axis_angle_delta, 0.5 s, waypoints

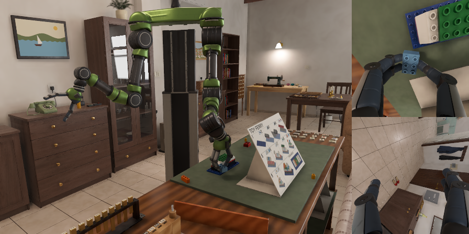R 467 -592 1136, 61 -60 -52, 36 -38 85, 126, tips 0 -75 146, 12 74 147, -12 74 147. L 540 269 870, -2 -1 -100, -60 80 1, 25, tips 0 21 144, 12 -21 146, -12 -22 146. Base. Camera 1692 222 1350, -97 -14 -20, -14 99 -3

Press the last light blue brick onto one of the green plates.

right position: 0.0 -0.1 -0.1; index: 0.0 0.0 0.0; middle: 0.0 0.0 0.0
left position: 3.1 -4.0 -3.3; rotation: 0.34 -0.87 -0.34 1.4; gripper: 1.0; thumb: 0.0 -2.3 -1.0; index: 0.0 2.2 -0.9; middle: 0.0 2.1 -0.8
base: 0.0 0.0 0.0
